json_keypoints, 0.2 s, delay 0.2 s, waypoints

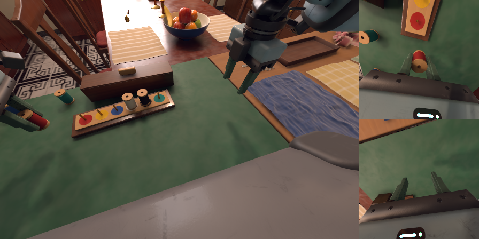R 446 -254 908, 0 1 -100, -100 -8 0, 60. L 495 292 878, 0 0 -100, -100 -9 0, 33. Base. Camera 227 -21 1138, 52 -16 -84, -30 -96 0
{"right": {"points": [445.4, -255.5, 1027.6, 485.7, -251.0, 907.8, 405.9, -257.5, 907.4]}, "left": {"points": [495.6, 292.0, 998.2, 469.1, 289.2, 878.3, 521.7, 294.1, 878.2]}, "base": [0.0, 0.0, 0.000]}

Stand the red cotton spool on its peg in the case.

{"right": {"points": [445.3, -254.9, 1027.2, 485.7, -251.5, 907.4, 405.8, -257.1, 907.1]}, "left": {"points": [480.8, 237.1, 1002.3, 469.9, 236.3, 882.3, 490.2, 238.0, 882.2]}, "base": [-0.5, 0.2, 0.000]}
